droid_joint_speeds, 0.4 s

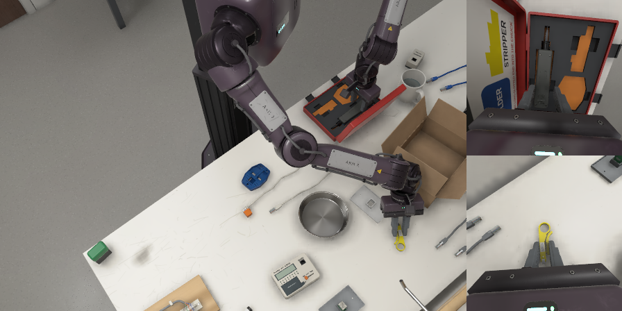R joints 47 14 -62 42 -35 -63 -45, 624 -234 755, 28 -45 -85, -85 -52 0, 18. L joints 80 27 -124 105 -56 -19 -129, 351 114 800, 1 2 -100, -91 42 0, 38. Torso joints 800. Base. Camera 514 -810 2151, -29 37 -88, 87 48 -9

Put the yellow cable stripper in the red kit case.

[0.00, 0.00, 0.00, 0.00, 0.00, 0.00, 0.00, 1.00, 0.02, 0.02, 0.01, 0.04, -0.02, 0.00, 0.02, 0.66, 0.000, 0.000, 0.000, 0.000]
